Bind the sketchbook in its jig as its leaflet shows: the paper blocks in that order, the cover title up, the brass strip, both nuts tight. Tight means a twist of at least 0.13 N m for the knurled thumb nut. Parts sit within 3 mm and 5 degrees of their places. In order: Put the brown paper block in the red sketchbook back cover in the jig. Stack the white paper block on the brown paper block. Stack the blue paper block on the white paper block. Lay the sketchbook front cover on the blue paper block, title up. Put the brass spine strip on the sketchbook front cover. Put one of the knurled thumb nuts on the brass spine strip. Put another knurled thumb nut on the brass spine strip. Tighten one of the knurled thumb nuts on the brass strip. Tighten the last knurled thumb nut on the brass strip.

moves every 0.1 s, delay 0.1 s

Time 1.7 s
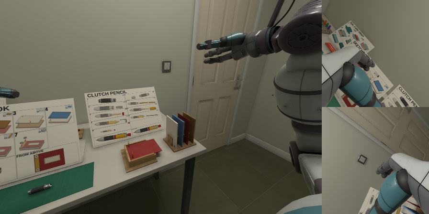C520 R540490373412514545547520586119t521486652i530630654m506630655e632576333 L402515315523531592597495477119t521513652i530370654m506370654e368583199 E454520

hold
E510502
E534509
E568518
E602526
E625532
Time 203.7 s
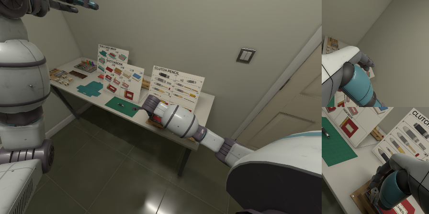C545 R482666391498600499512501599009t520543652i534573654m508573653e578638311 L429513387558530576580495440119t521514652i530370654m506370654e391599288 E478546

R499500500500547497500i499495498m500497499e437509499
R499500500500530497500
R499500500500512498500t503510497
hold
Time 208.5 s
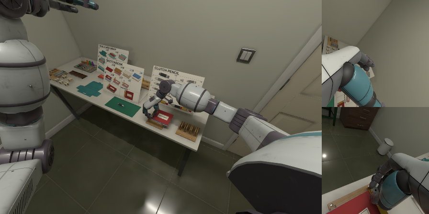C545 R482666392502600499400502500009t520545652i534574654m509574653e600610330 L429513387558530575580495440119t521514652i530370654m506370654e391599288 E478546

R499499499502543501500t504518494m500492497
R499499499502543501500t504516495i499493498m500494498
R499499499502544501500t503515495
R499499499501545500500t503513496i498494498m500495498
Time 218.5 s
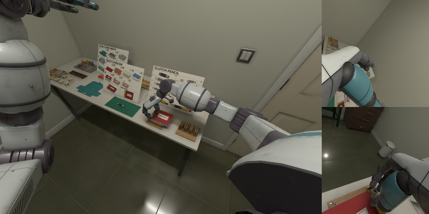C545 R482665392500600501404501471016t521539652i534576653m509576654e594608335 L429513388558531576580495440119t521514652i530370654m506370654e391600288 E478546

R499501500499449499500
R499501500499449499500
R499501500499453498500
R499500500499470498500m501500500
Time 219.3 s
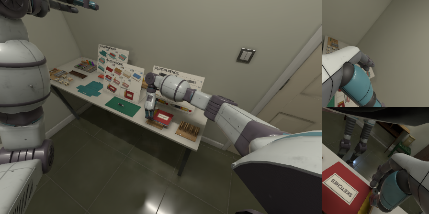C545 R482666392500600499470499405016t521539652i534576653m510575653e568602348 L429513388558530575580495440119t521514652i530370654m506370654e392600288 E478546

Rt500501501i500500501
R499500500500501500500t500502501i500499501
R499500500500502500500t500504500i500497500
R500500500500503500500t500501500i499500500m499499500
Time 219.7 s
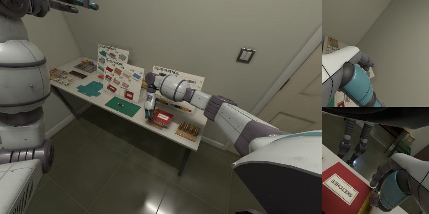C545 R482665392500600499469500405017t521539653i534577654m510577654e567602348 L429513388558530576580495440119t521514652i530370654m506370654e391600288 E478546

R501500500500514500500t501511497i499496499m499494498
R501500500500532500500t502521493i498491497m499490496
R501500499501545500500t503526491i498489496m499488495
R501500498501550501500t503522492m500492497e551514477
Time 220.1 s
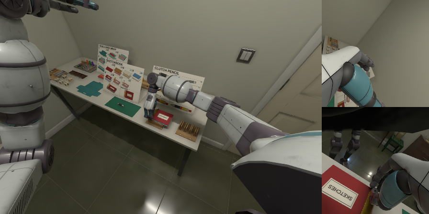C545 R482666392501600500450500413010t521543653i533574654m509573653e573604345 L429513388558530575580495440119t521514652i530370654m506370654e392600288 E478546

R501499498501551501500i499491497m500492497
R501499499500552502500t503520493m500493497
R500499499501550502500t503518494i499492498
R500499499501547502500t503517494i498493498m499493497
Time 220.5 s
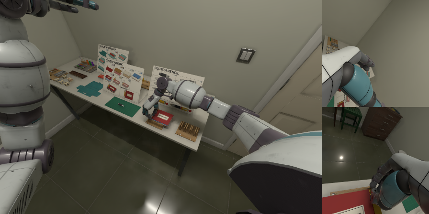C545 R482665392502600499406502466009t521544652i534574654m509573653e591608336 L429513387558530575580495440119t521514652i530370654m506370654e391599288 E478546

R500499499501544501500t503515495i498494498m500494498
R500500499501543501500t503513496i499494498m500495498
R499500499502543501500
R499500499502544501500t502512496i499494498
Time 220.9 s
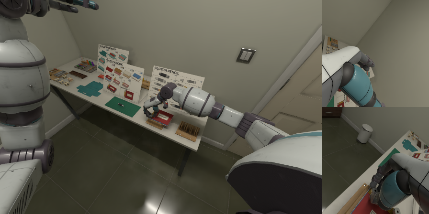C545 R482666391502600498404502528009t521544652i533574654m509573654e602612328 L429513387558530575580495440119t521514652i530370654m506370654e391599288 E478546

R499500499502544501500m500496498
R499500499501546500500t502511496i499495498
R498500499501548499500t502511497
R498500500501551499500i499494498m499495498
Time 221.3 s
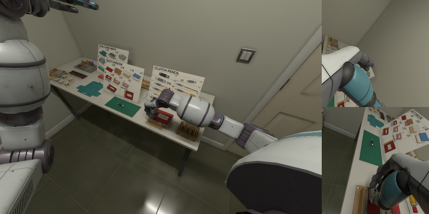C545 R482666391500600498438501578010t521544652i534574654m509574653e600621320 L429513387558530575580495440119t521514652i530370654m506370654e391600288 E478546

R498500500502551499500t502514496i498493498m499494498
R499500500502551498500
R499500500501551498500t502515495m500494498e437524493
R499500501501552498500i499492498
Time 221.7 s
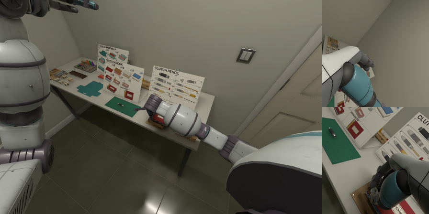C545 R482666391499600499502501600009t521544652i533574654m508573653e582635313 L429513387558530576580495440119t521514652i530370654m506370654e391599288 E478546

R499500501501552498500t502513496i499493498
R499500500500539498500e447507500
R499500500500520497500t502512496i499494498m500496498
Ri499495498
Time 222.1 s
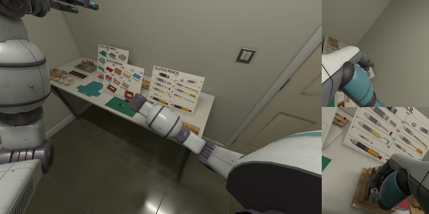C545 R481666391498600500563501577009t521544652i534574654m509573654e558642310 L429513387558530576580495440119t521514652i530370654m506370654e392599288 E478546

Rt502511497m500496499
hold
R500499500500500500500
Rt501508498i499496499m500497499
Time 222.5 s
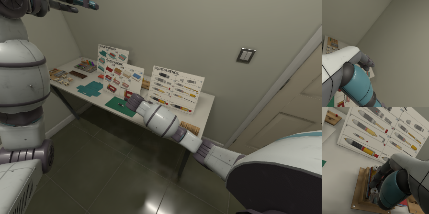C545 R481666391500600500567500574010t521543653i534574654m509573654e556641311 L429513387558530576580495440119t521514652i530370654m506370654e391599288 E478546

R500500500500499500500t500502499i500499499m500499499
R500500500500494500500t500499500i500501500m500500499
R501499500500477500500m500501500
R501498500500460500500t500499500i500501500m500501500e553490504
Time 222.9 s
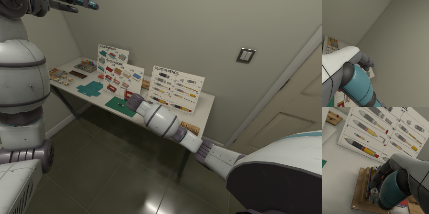C545 R481666391501600500565500576012t521542653i534575654m509574654e557641311 L429513387558530575580495440119t521514652i530370654m506370654e391599288 E478546

R502497500500451500500t500499500i500501500m500502500
R502497500499449501500t500497500i500503500m500503500
R502499499499448502500i500502500m500503500e563475507
R501500499499448502500i500501500
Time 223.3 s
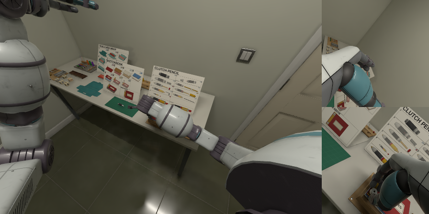C545 R481665392502600500509500600015t521540653i534577654m509576654e578636314 L429513387558530575580495440119t521514652i530370654m506370654e391599288 E478546

R501500500499449502500t500498500m500502500
R501499501499450502500i500501500
R501499501498452502500t500498500
R501499501498454502500
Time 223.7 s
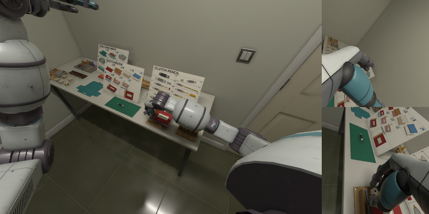C545 R482665391503600500442501581020t521538653i534578654m509579654e598623319 L429513387558530576580495440119t521514652i530370654m506370654e391599288 E478546

R501499501498456502500i500501501
R501499502498457502500
R500499502498457502500
R500499502498456502500
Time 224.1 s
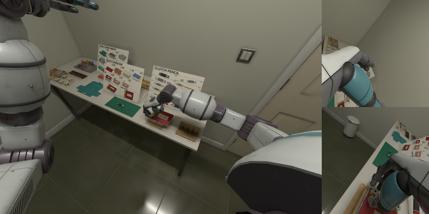C545 R482665391502600501405502532022t521537653i534580655m509579654e603611327 L429513387558530576580495440119t521514652i530370654m506370654e391600288 E478546

R499499501498455501500
R499499501498453500500
R498499501499450500500
R498500501499449499500
